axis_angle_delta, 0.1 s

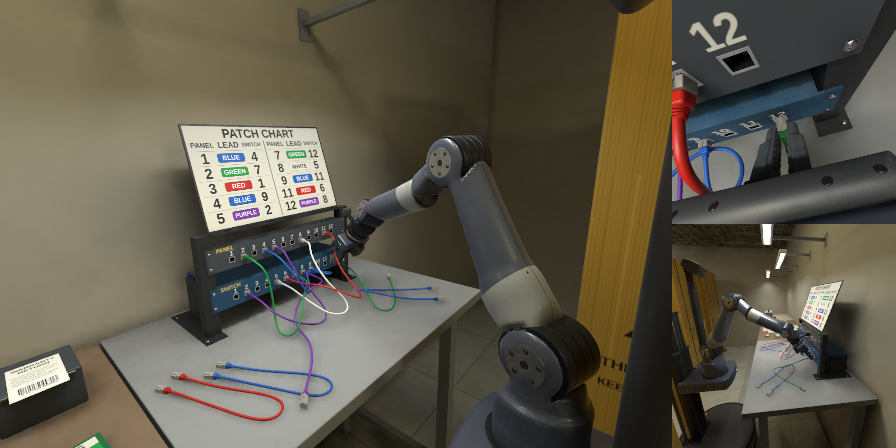R 682 -172 943, 65 -2 -76, -2 -100 1, 10. Base. Camera -25 585 1298, 67 -71 -22, -74 -68 -3

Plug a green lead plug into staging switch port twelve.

position: 0.3 0.0 0.1; rotation: 0.23 -0.71 -0.66 0.3; gripper: 0.0
base: 0.0 0.0 0.0
